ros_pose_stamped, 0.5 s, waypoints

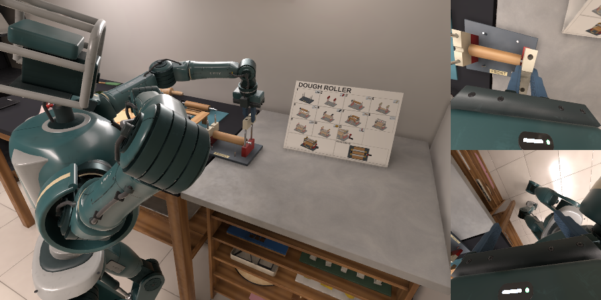R 199 -120 1133, 0 -1 -100, -84 -54 1, 110. L 632 216 1077, 16 13 -98, 61 -79 0, 20. Base. Camera 118 -702 1573, 35 78 -52, 91 -41 0
right_pose: {position: {x: 0.1994, y: -0.1199, z: 1.1331}, orientation: {x: 0.876, y: -0.481, z: 0.000, w: 0.003}}
right_gripper: {position: 0.1100}
left_pose: {position: {x: 0.6324, y: 0.2161, z: 1.0774}, orientation: {x: -0.941, y: -0.323, z: -0.099, w: 0.034}}
left_gripper: {position: 0.0196}
base: {forward: 0.0000, left: 0.0000, turn_left: 0.000}

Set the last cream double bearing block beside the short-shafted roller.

right_pose: {position: {x: 0.1993, y: -0.1204, z: 1.1330}, orientation: {x: 0.876, y: -0.481, z: 0.000, w: 0.003}}
left_pose: {position: {x: 0.6322, y: 0.2200, z: 1.0709}, orientation: {x: -0.941, y: -0.323, z: -0.094, w: 0.032}}
left_gripper: {position: 0.0000}
